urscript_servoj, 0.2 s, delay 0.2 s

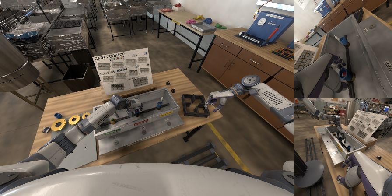R joints 37 66 -42 77 118 -88 -52, 441 -389 1012, -44 23 -87, 46 89 0, 17, tips 15 24 124, 15 70 125, 6 43 74, -10 40 66, -21 39 59. L joints 27 30 -47 98 44 -58 -8, 509 75 872, 1 0 -100, -62 78 0, 52, tips 15 -13 124, 24 -79 126, 6 -80 125, -10 -42 61, -22 -40 55. Torso joints 820. Base. Head 0 52. Camera 125 0 1525, 62 0 -79, 0 -100 0
servoj([0.6529, 1.1576, -0.7258, 1.3448, 2.0642, -1.5371, -0.9153]) # right
rq_move(209) # right
set_thumb([0.015, 0.024, 0.124]) # right
set_index([0.015, 0.070, 0.125]) # right
set_middle([0.006, 0.043, 0.074]) # right
set_ring([-0.010, 0.040, 0.066]) # right
set_little([-0.021, 0.039, 0.059]) # right
servoj([0.4640, 0.5212, -0.8277, 1.7087, 0.7622, -1.0063, -0.1396]) # left
rq_move(118) # left
set_thumb([0.015, -0.013, 0.124]) # left
set_index([0.024, -0.079, 0.126]) # left
set_middle([0.006, -0.080, 0.125]) # left
set_ring([-0.010, -0.042, 0.061]) # left
set_little([-0.022, -0.040, 0.055]) # left
set_torso([0.820])
set_base([0.000, 0.000, 0.0000])
set_head([-0.0015, 0.9071])

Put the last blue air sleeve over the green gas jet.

rq_move(210) # right
set_index([0.015, 0.068, 0.125]) # right
set_middle([0.006, 0.044, 0.074]) # right
set_ring([-0.010, 0.041, 0.066]) # right
servoj([0.4651, 0.5233, -0.8246, 1.7173, 0.7599, -1.0134, -0.1312]) # left
rq_move(120) # left
set_thumb([0.015, -0.014, 0.124]) # left
set_middle([0.007, -0.080, 0.125]) # left
set_ring([-0.010, -0.040, 0.065]) # left
set_little([-0.021, -0.039, 0.059]) # left
set_base([0.000, 0.000, 0.0003])
